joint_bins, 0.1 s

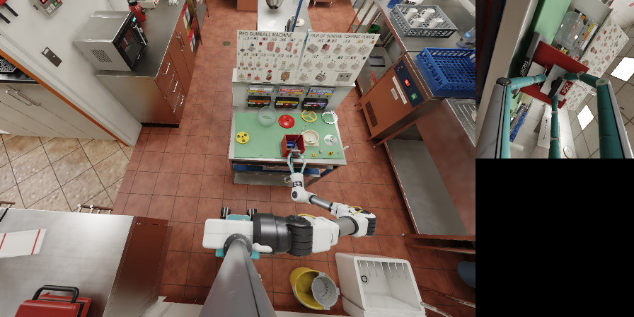R joints 22 69 -84 91 -81 -62 157, 536 -383 975, 100 2 -3, 3 -3 100, 47, tips 0 -27 199, 26 15 200, -29 16 201. Torso joints 523. Base. Camera 28 -10 2025, 40 3 -91, 6 -100 -1

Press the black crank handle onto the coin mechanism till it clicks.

124 133 127 133 126 124 129 73 128 128 128 128 128 128 128 128 128 128 128 128 128
